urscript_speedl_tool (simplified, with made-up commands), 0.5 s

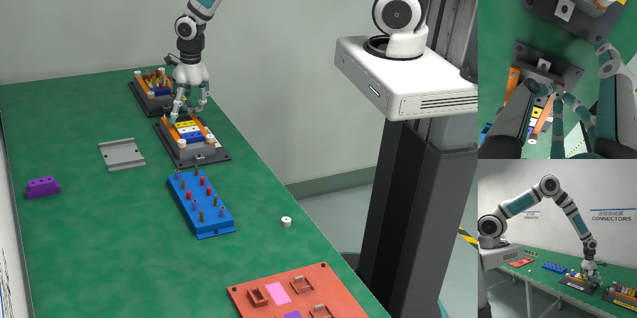R -112 816 1572, 0 100 0, 99 0 -14, 17, tips 0 -16 146, 90 -29 145, 10 13 146, -9 14 146, -100 -32 140. Base. Camera 884, 2 53 85, 100 -3 0

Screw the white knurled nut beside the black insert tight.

speedl(in_tool([0.002, 0.001, -0.002, 0.00, 0.00, -0.15]), a=5)
rq_move(223)
set_thumb([0.000, -0.020, 0.009])
set_index([0.000, 0.001, 0.000])
set_middle([0.012, 0.015, 0.009])
set_ring([-0.008, 0.018, 0.008])
set_little([0.000, 0.000, 0.000])
set_base([0.000, 0.000, 0.000])
